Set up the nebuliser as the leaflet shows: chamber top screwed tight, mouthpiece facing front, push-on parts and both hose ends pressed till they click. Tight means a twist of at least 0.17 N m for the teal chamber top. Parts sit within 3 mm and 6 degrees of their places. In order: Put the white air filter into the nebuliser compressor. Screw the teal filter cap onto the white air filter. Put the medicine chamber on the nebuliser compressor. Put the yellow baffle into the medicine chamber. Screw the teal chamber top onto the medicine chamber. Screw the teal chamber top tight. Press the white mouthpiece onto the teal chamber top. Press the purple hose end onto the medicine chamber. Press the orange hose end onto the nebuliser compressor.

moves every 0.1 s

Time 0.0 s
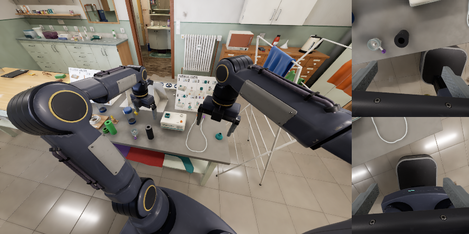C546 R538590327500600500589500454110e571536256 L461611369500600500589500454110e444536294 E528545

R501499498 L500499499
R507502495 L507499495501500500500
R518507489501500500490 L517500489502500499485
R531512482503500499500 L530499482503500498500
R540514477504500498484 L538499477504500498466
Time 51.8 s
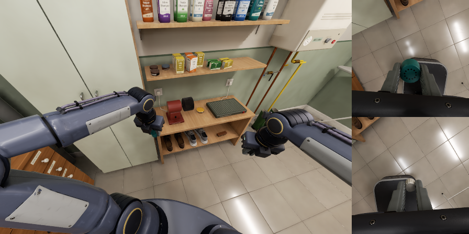C544 R576610317505598521597500476017e585537229 L476610342505598520597500477032e429536267 E514543

B577496454
B577496453
B577496453
B579497452
B580497451
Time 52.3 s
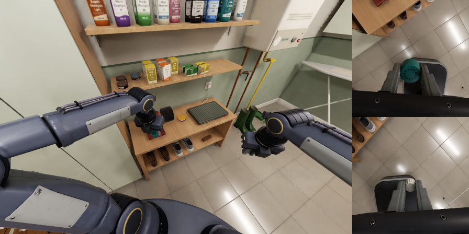C544 R576610317505598521597501476017e585537230 L476610342505598520597500477032e429536267 E514543

B580496451
B580496452
B581496451
B581496451
B579496452
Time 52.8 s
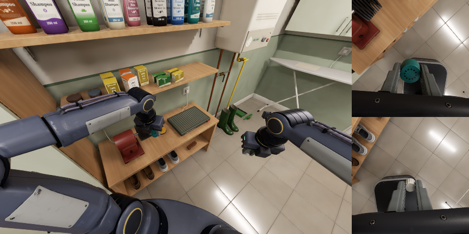C544 R576610317505598521597500476017e585537229 L476610342505598520597500477032e429536267 E514543

B579497452
B578497452
B577496453
B576496454
B574497455
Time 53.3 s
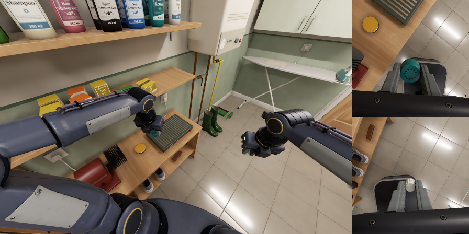C544 R576610317505598521597500476017e585537229 L476610342505598520597500477032e429536267 E514543

B575497454
B573497456
B571497457
B568497459
B567497459
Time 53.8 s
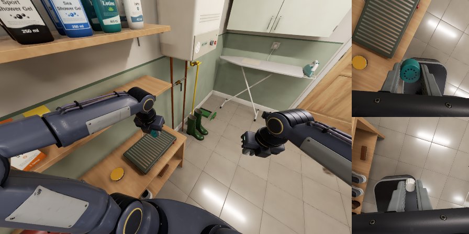C544 R576610317505598521597501476017e585537229 L476610342505598520597500477032e429536267 E514543

B565498461
B564498461
B561498463
B558498465
B555498467
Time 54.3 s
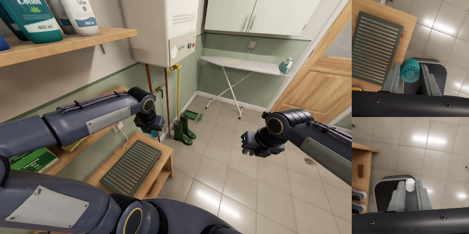C544 R576610317505598521597501476017e585537229 L476610342505598520597500477032e429536266 E514543

B554498467
B550498470
B547499471
L500499498 B545499473
B542499475
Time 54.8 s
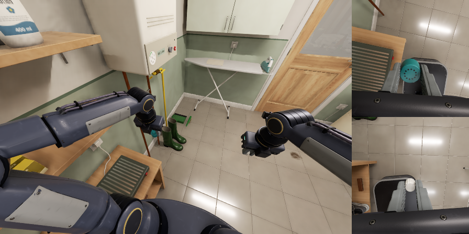C544 R576610317505598521597501476017e585537229 L476610342505598520597500477032e429536267 E514543

B537499478
B534499479
B531499480
B528500483
B524500486
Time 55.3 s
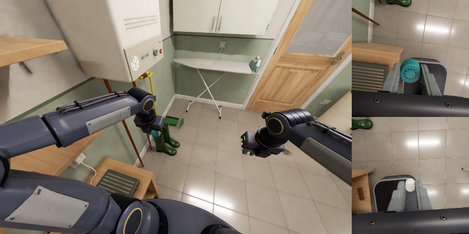C544 R576610317505598521597501476017e585537229 L476610342505598520597500477032e429536267 E514543

B521500487
B517499489
B515500491
B511500494
B507500496
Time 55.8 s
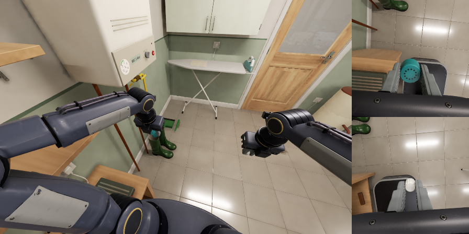C544 R576610317505598521597501476017e585537229 L476610342505598520597500477032e429536267 E514543

hold
B502500499
B504500498
B508500495
B511500493
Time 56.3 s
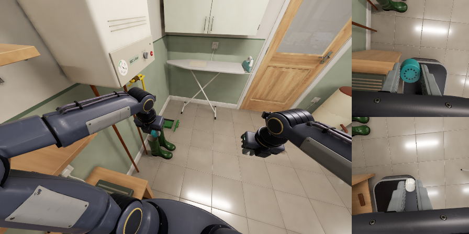C544 R576610317505598521597501476017e585537230 L476610342505598521597500477032e429536267 E514543

B515500491
B518500489
B522500487
B526499484
B530499482
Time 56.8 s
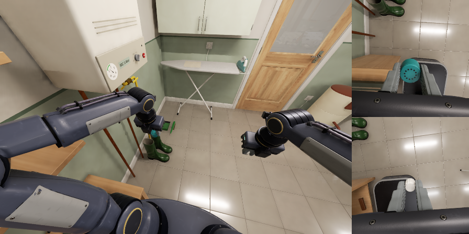C544 R576610317505598521597501476017e585537230 L476610342505598520597500477032e429536267 E514543

B533499480
B535500479
B538499477
B542499474
B546499472
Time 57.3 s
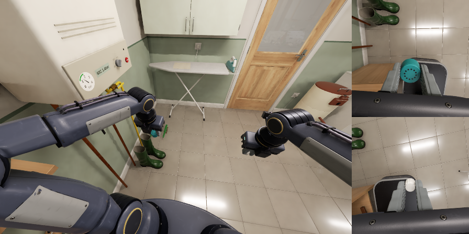C544 R576609317505598521597501476017e585537230 L476610342505598521597500477032e429536268 E514543

B549499471
B550498470
B554498467
B556498466
B560498464
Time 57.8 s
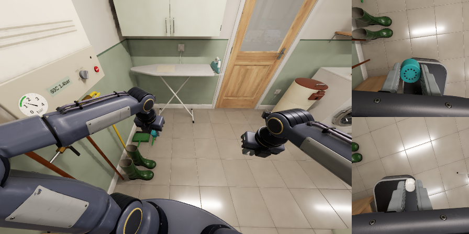C544 R576609318505598521597501476017e585537230 L476610342505598521597500477032e429536268 E514543

B561498463
B564498461
B567497460
B568497459
B569497458
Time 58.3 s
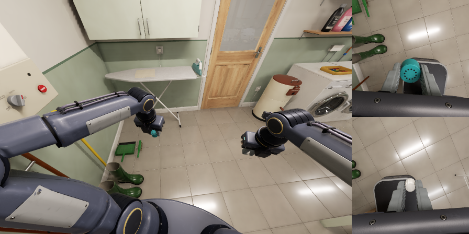C544 R576610317505598521597501476017e585537229 L476610342505598520597500477032e429536267 E514543

B572497456
B574497456
B575497455
B576497454
B577496453
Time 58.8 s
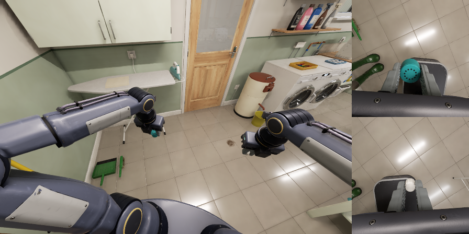C544 R576610317505598521597500476017e586537232 L476610342505598520597500477032e431536272 E514543

B577496453
B577496453
B579497452
B579497452
B580496452
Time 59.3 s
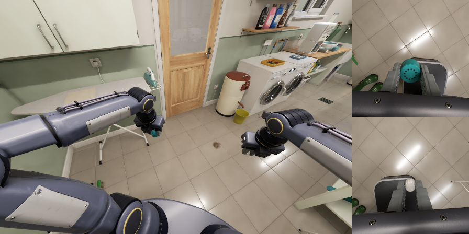C544 R576610317505598521597501476017e585537229 L476610342505598520597500477032e429536267 E514543

B581496451
B580496452
B580496451
B580496451
B578497452
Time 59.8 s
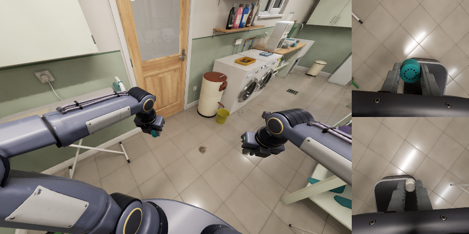C544 R576610317505598521597501476017e585537229 L476610342505598520597500477032e429536267 E514543

B580497452
B579496453
B577496454
B576497454
B573497456
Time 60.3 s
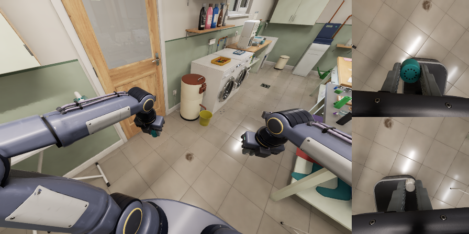C544 R576610317505598521597501476017e585537229 L476610342505598520597500477032e429536267 E514543

B573497456
B571497457
B568497458
B568497458
B565497461
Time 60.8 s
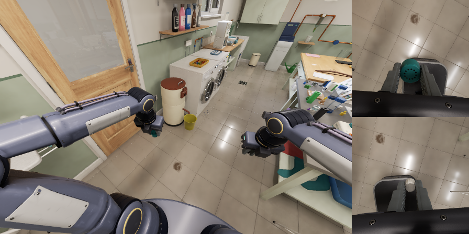C544 R576610317505598521597501476017e585537229 L476610342505598520597500477032e429536267 E514543

B562498463
B561498463
B558498465
B555498467
B554498467
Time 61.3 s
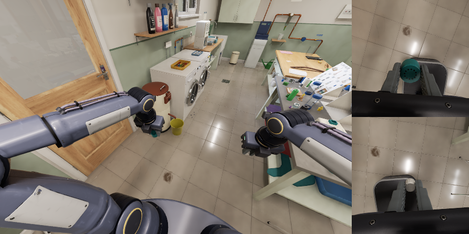C544 R576610317505598521597501476017e585537229 L476610342505598520597500477032e429536267 E514543

B550498470
B546499472
B544499473
B540499475
B539499477
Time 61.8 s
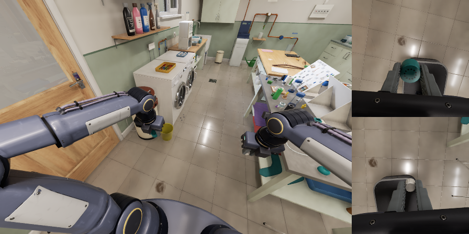C544 R576610317505598521597501476017e585537229 L476610342505598520597500477032e429536267 E514543

B535499479
B531499481
B528500483
B524500486
B521500488
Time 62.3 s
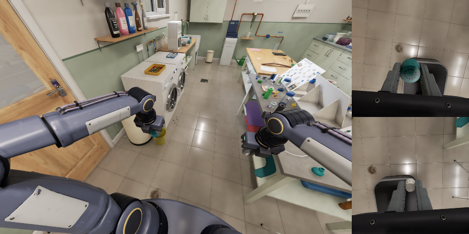C544 R576610317505598521597501476017e585537229 L476610342505598520597500477032e429536267 E514543

B518500489
B513500492
B510500494
B506500496
hold
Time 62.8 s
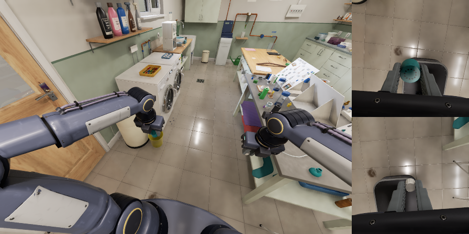C544 R576610317505598521597501476017e585537229 L476610342505598520597500477032e429536267 E514543

hold
hold
hold
hold
B501500500
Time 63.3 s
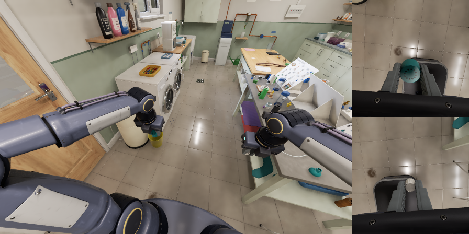C544 R576610317505598521597501476017e585537229 L476610342505598520597500477032e429536267 E514543

B505500500
B512500499
B519500499
B526500499
B532500499
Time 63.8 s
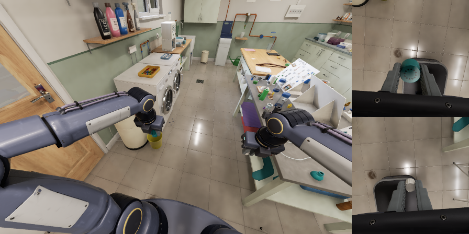C544 R576610317505598521597501476017e585537230 L476610342505598521597500477032e429536267 E514543

B539500498
B544500498
B550500498
B555500498
B560500497
